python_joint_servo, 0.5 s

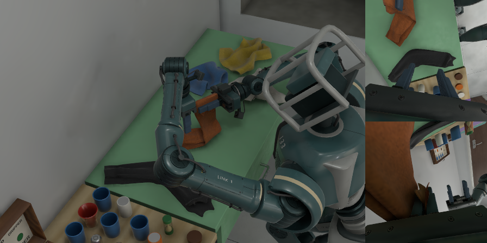R joints 55 68 -65 128 96 -1 165, 451 -89 930, 53 85 2, -84 53 11, 4. L joints 119 23 -89 87 117 -104 -54, 431 68 1009, -1 0 -100, -85 53 1, 50. Torso joints 221. Base. Camera -221 1115 2174, 38 -62 -68, -89 -46 -8
right.servo_j([0.952, 1.179, -1.136, 2.242, 1.683, -0.010, 2.876])
right.gripper.move(0.004)
left.servo_j([2.078, 0.394, -1.548, 1.518, 2.043, -1.807, -0.943])
left.gripper.move(0.050)
torso.move(0.221)
base.move(0.000, 0.000, 0.000)

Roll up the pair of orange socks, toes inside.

right.servo_j([0.924, 1.150, -1.017, 2.245, 1.222, -0.009, 2.370])
right.gripper.move(0.000)
